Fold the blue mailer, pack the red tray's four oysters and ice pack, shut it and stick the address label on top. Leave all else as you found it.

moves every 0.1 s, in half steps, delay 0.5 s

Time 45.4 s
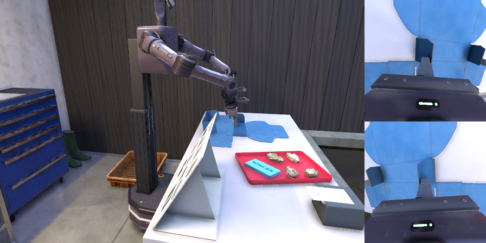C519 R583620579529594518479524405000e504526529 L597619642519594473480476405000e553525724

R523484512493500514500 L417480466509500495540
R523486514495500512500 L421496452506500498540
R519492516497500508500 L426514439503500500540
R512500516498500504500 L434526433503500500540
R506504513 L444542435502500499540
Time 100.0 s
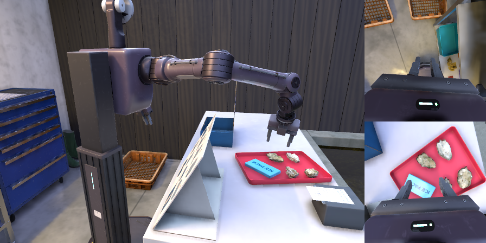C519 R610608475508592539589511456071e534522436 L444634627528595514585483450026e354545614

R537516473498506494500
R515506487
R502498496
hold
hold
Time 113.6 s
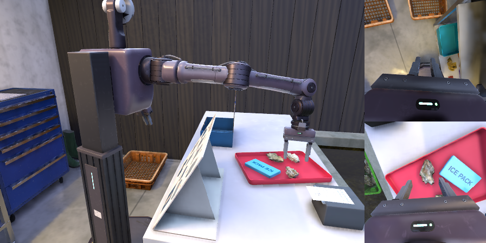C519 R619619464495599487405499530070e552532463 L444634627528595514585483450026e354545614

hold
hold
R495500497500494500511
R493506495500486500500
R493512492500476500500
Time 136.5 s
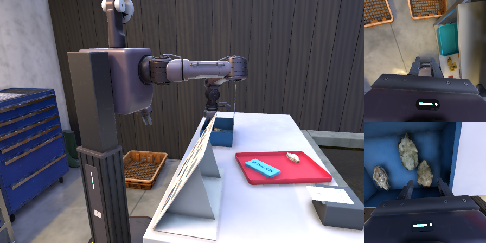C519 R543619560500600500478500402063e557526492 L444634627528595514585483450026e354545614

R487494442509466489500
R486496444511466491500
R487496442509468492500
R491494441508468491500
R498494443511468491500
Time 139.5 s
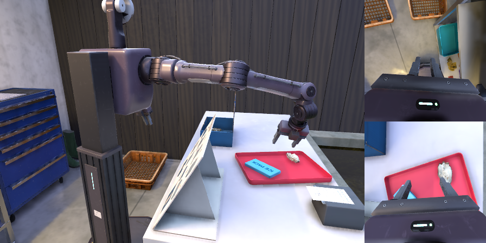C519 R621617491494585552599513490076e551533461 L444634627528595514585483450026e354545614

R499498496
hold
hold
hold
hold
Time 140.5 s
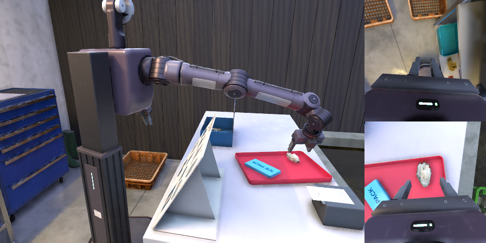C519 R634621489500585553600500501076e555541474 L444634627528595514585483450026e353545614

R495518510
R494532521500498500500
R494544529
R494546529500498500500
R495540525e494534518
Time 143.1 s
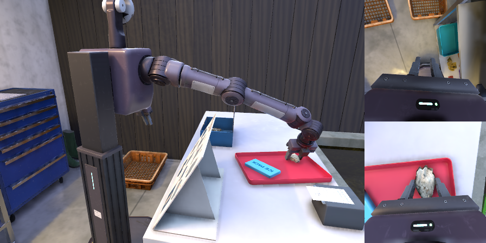C519 R633634498499585553600500502052e554546476 L444634627528595514585483450026e354545614

hold
hold
hold
R482494497496506501500
R465492493490512501500
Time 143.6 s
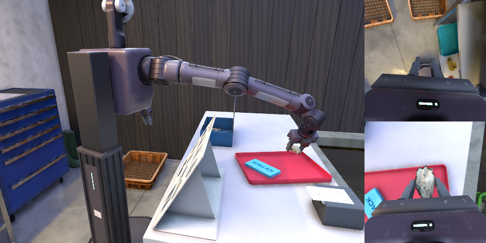C519 R633623498499585553600500502052e555538473 L444634627528595514585483450026e354545614

R443488489484516503500
R424484486481522506500
R416480485478524506500
R416480485476526505500e452492423
R416482485476526505500
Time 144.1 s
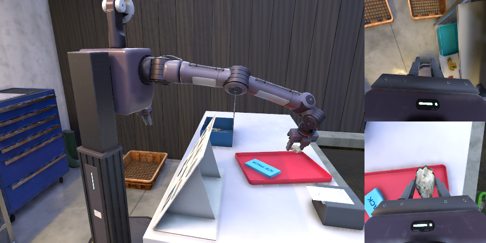C519 R631623498500586551600501499052e553534466 L445634627527595514585483450026e354545614

R414484487477526507500
R414484487477526507500
R415484484477526507500
R416482488480528507500
R414480495482528507500e483478486
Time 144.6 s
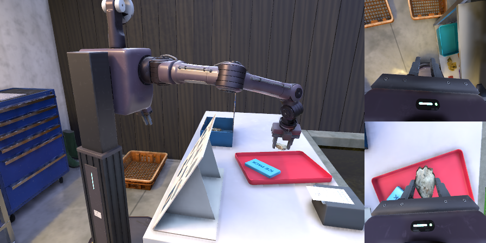C519 R611618494506594532597502476052e540530442 L444634627528595514585483450026e354545614

R417476505487526506500e488470489
R417476514492528507500e490468495
R420474524498528507500e490464495
R421472531502528506500e490462498
R422468541507530505500e490458501
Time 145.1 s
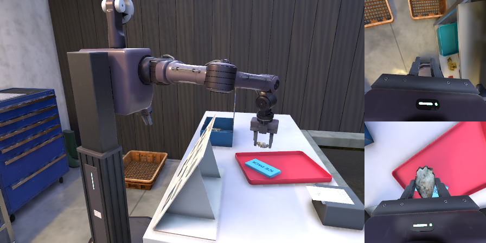C519 R589614490506599510587500452052e531527434 L444634627528595514585483450026e354545614

R424466550512530505500e486464496
R426466559517528504500e484480490
R429464564521530503500
R435466569520530501500
R445470571518528500500
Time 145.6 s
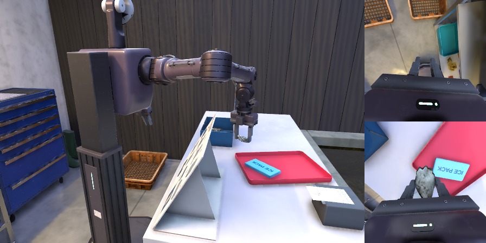C519 R567607496503600505572502430052e528517432 L444634627528595514585483450026e354545614

R458478574516528497500
R470484576512530495500
R483492578506530492500
R493498575503528492500
R499500554502518493500
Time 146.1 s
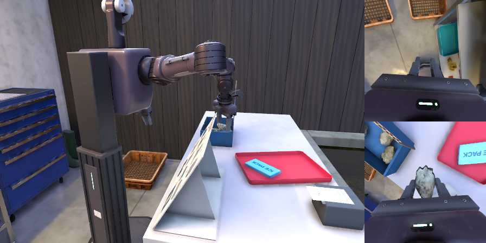C519 R548598513504598520550515415052e525516430 L444634627528595514585483450026e354545614

R501498526500508494500
R499498508500504497500
R500500506500504497500
R502500509499504498500
R504500510499504498500
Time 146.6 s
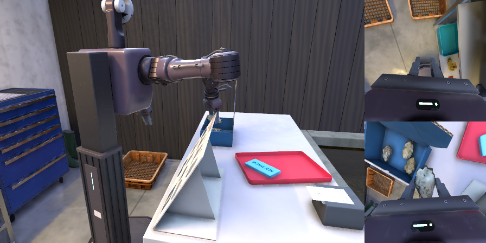C519 R543596534516595525528520406052e542524446 L444634627528595514585483450026e354545614

R502502511499504498500
R499502508500504497500
R498500510502504499500
R498502510
R501502510499504498500
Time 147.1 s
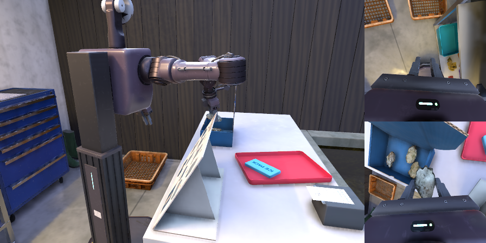C519 R544596538520595524524519405052e546526451 L444634627528595514585483450026e354545614

R505500509497504497500
R505498509499504496500e510508521
R502498509
R499498508500504497500
R505500515497506497500e515474535 Le501506502
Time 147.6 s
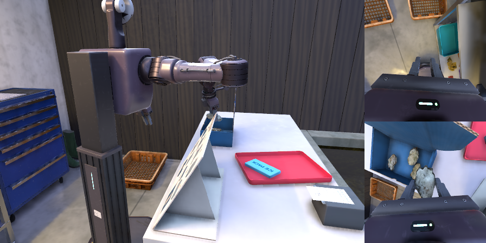C519 R544597541521595523521519404052e549529456 L444634627528595514585483450026e354545614

R518512542493514492500e529454589
R540510577490524485500e536420654
R565510602483536475500e530384712
R585516614478544466500e505364741
R591514611480544462500e469382736
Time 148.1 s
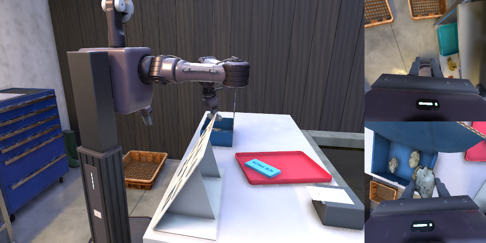C519 R545597544525595521518517403052e551529461 L444633627528595514585483450026e354545614

R573516603485538468500e449436703
R546526584489528478500e448494656
R527538561491520487500
R519552537495514491500
R511564519499508496500
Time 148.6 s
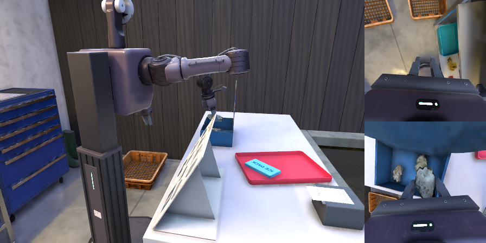C519 R553604563537593506499507400052e554511503 L444634627527595514585483450026e354546614

R507574505
R506576498
R503570495
R502556496
R499538496
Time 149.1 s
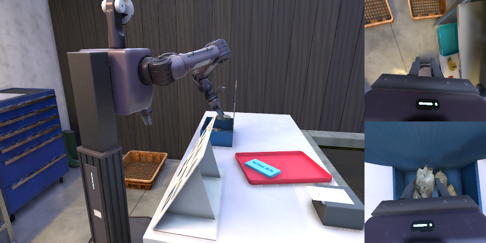C519 R565614582552585488477500403052e544516531 L444634627528595514585482450026e353546614

R499524496
R499516498
R499508498500500500511
hold
R497500497
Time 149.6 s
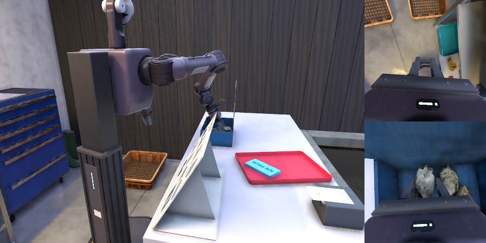C519 R566632582552585488477500403052e543526535 L444634627528595514585483450026e353546614

hold
hold
hold
hold
hold
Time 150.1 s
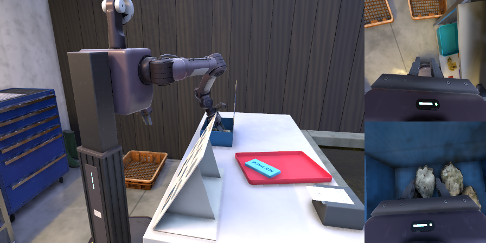C519 R566635582552585488477500403052e542528536 L444634627528595514585482450026e353546614

hold
R500498497
R503500495
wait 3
R499482498
R499462498
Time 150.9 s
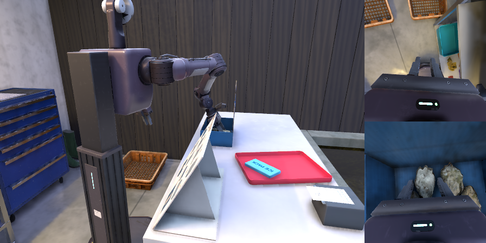C519 R566635582552585488477500403063e542528535 L444634627528595514585482450026e353546614

R497436500500500500500
R495418497
R492414491
R489424481503502500535
R483446462507506502500e509452468
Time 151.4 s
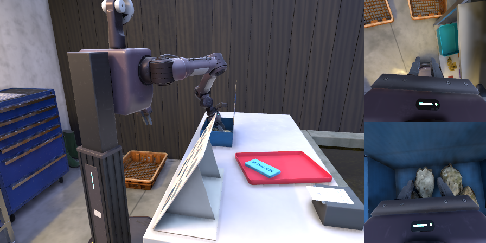C519 R566631582552585488477500403063e543526534 L444634627528595513585482450026e353546614

R476470442510508502500e515458456
R469490421514510504500e526480435
R463506408515512505500e531498423
R462512404517512504500e528506420
R462514404517512504500e524510418
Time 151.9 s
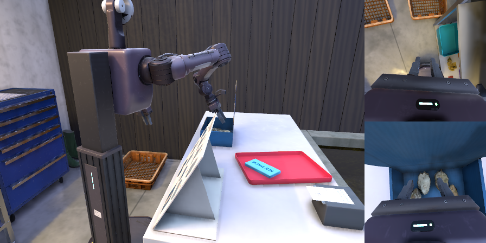C519 R563612578551585489475503403063e546513526 L444634627528595513585482450026e353546614

R460512405517512504500
R459512403515512505500
R466510405515512505500
R474510406512510505500
R485506415508510506500
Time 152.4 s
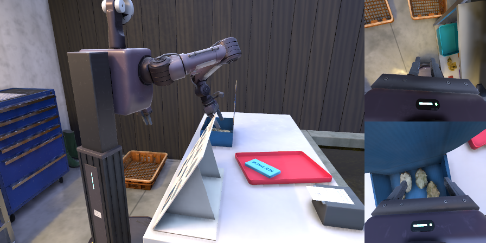C519 R554612554547588498465516408098e554511504 L444634627528595514585482450026e353546614

R495504425505510509500
R503504434504510510500
R515502434502510511500e433562373
R527496434499508511500e427532391
R545492424493510514500e433506413
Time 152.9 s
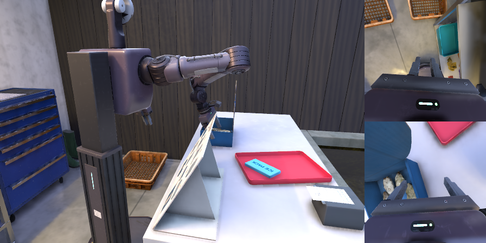C519 R546615529543590505455526415098e555522472 L444634627528595514585482450026e353546614

R558490426493510517500e445488439
R569488433490508519500e472474471
R574488433487508519500e493472492
R574490436488512516500e508470506
R572494440489514515500e516466515 Le501498502
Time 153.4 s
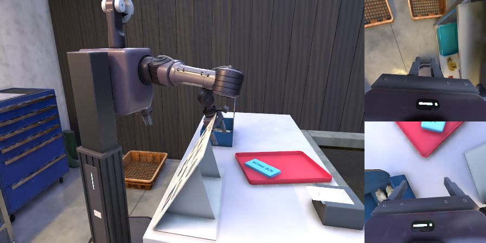C519 R552615511532595501445520419098e537535439 L444634627528595514585483450026e354546614

R566502445491518508500e520470523
R560512450490524501500e520482520
R556520454492528494500e521482524
R550526460491528489500e521484524
R535524470494524490500e517494520
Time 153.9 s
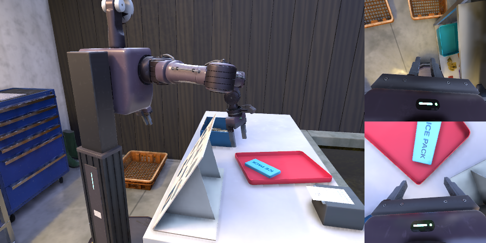C519 R572613493515598489435501424098e534527436 L444634627528595514585483450026e354545614

R522514483496516493500e512498514
R509504489
hold
hold
hold
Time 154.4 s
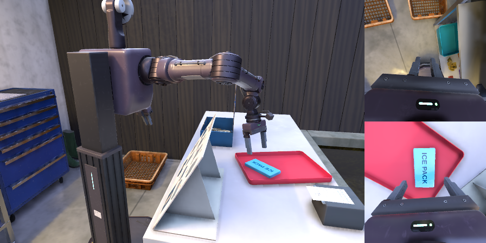C519 R587619482514597478419499442098e539523441 L444634627528595514585483450026e354546614

hold
hold
hold
R496498501
hold
hold
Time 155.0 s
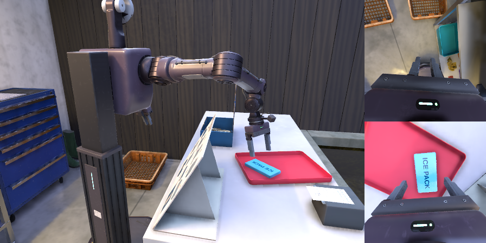C519 R588619481515596477417500444098e539522442 L444634627528595514585483450026e354545614

R497500500
R497508497
R499520493
R501538489
R503550485
R503552485
R502546487
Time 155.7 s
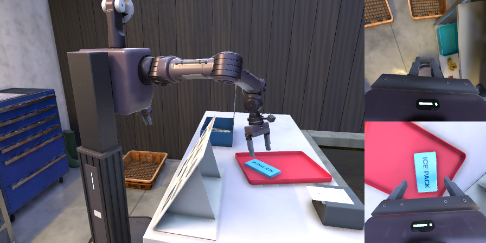C519 R588620481515596477417500444098e540523442 L444634627528595514585483450026e354545614

R501532492
R500518494
hold
hold
R496498498500502500460
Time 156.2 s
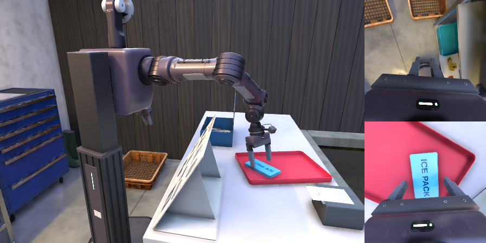C519 R589633477515596477417499444098e542524445 L444634627528595514585483450026e354545614

R497498500500502500460
R497498500500500500460
hold
R499498498502500499460
R499498498502500499460
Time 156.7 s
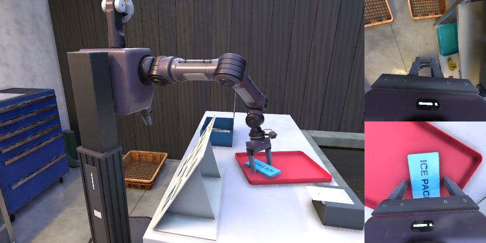C519 R590636477515596477417500444098e543525446 L444634627528595514585483450026e354545614

R497496500500500500490
R497486500500500500490
R497474500500500500490
R497456500
R497442500
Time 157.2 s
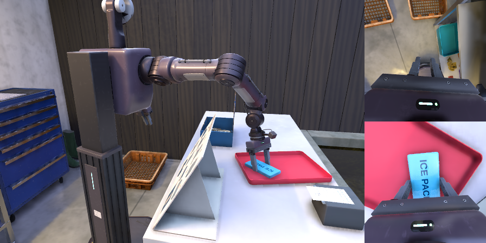C519 R590636477515596477417500445074e542525446 L444634627528595514585483450026e354545614

R499450498
R499466498
R497482500
hold
hold
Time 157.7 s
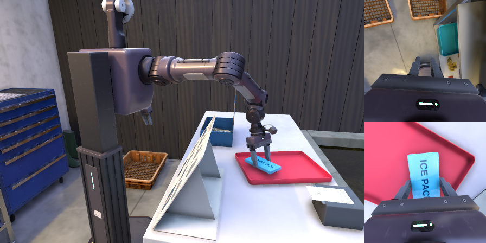C519 R590627477515596477417500444074e540522443 L444634627528595514585483450026e354545614

L497498500
R497490497e500500500 L497490500e503492500
R499476498e500486500 L497478500e503480500
R498462501e501466502 L497464500e503466500
R496452498e501456502 L497454500e501456502
R497442500e499454498 L499444498e501452502
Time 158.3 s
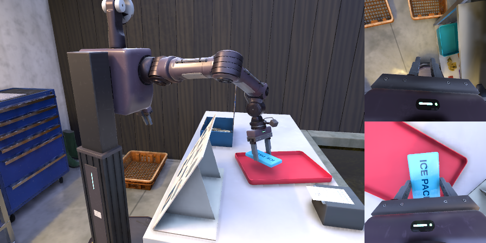C519 R590623477515596477417499444074e539521442 L444634627528595514585483450026e354545614

R497442500e500454500 L497444497e501452502
R497448500e501456502 L497450500e501454502
R496456498e503458503 L497458500e504458502
R497458500e503460503 L497462500e504460502
R497458500e501462502 L499460498e503460500
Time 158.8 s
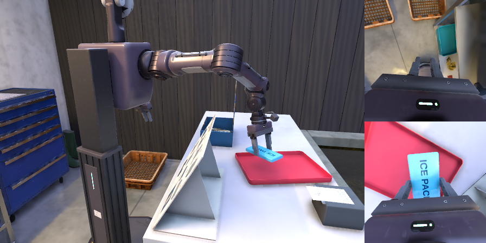C519 R590614477515596477417500444074e539512441 L444625627528595514585483450026e353536614

R497454500e501460502 L499456498e503458500
R497460500e504458505 L496462498e503460500
R497472500e505464506 L496474498e504468502
Le504484502
hold
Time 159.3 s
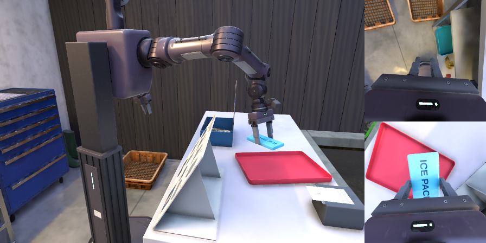C519 R590601477515596477417499444074e538501441 L444612627527595514585483450026e353524614

hold
hold
hold
R493502504502506499500
R486512512502514499500
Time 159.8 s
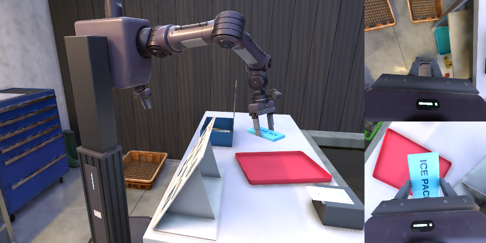C519 R590595477515596477417499444074e539493442 L444605627528595514585483450026e354517614

R477522522503524497500
R471530531505530496500
R462530536505528496500
R453524541506522498500
R440512544509514498500
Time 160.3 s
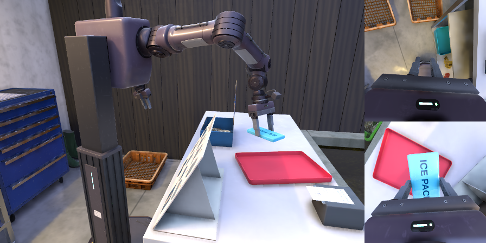C519 R589596478514596477414500449074e540494443 L444605627528595514585483450026e354517614

R427504547512506495500
R417496548512498495500
R411490553512492495500
R411488556513490494500
R411490556515490495500
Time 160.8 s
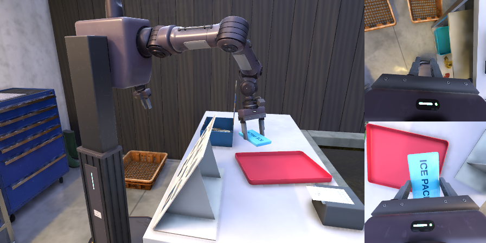C519 R578604489512597479405505469074e543497446 L445605627527595514585483450026e354517614

R418492558511492498500
R429492562509496498500
R444494567506502498500
R458496571503506500500
R472500575501510502500
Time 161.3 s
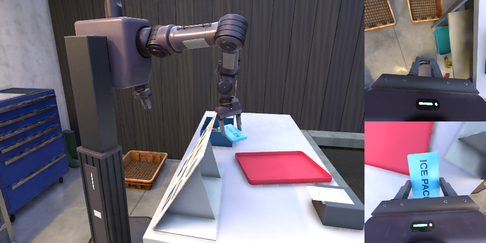C519 R554602503518598492407514465074e542495445 L444605627528595514585483450026e354517614

R483502578498514501500e537544598
R497504582495520504500e530536611
R509506587492524507500e524522617
R516510589491526508500e517506617
R526508591491528508500e507494621
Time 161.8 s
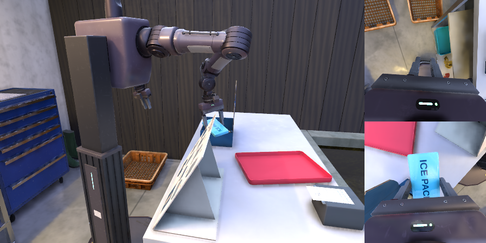C519 R541602522518598496407516468074e551506461 L444605627528595514585483450026e354517614

R530508593491530508500e498482623
R530510593491532508500e488476627
R530510593490532506500e474476629
R529512589490528506500e460482628
R526522573492524507500e454496612
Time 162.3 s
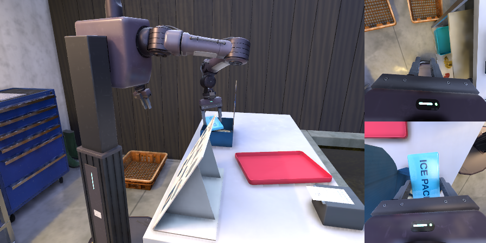C519 R544604547510598485401509490074e557510492 L444605627528595514585483450026e354517614

R523534554495518504500e454520593
R518548532498510501500e458536565
R512560511500506500500e466546546
R509560498500502500500
R506552495
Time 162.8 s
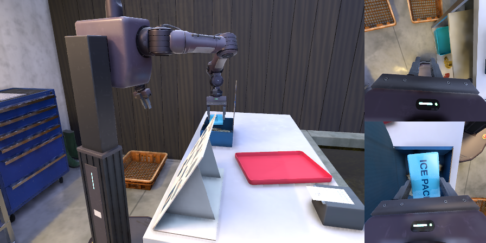C519 R552609571497597474401501517074e549506524 L444605627528595514585483450026e353517614

R502538496
R500524497
R500512497
R497506497500500500511
R496502495
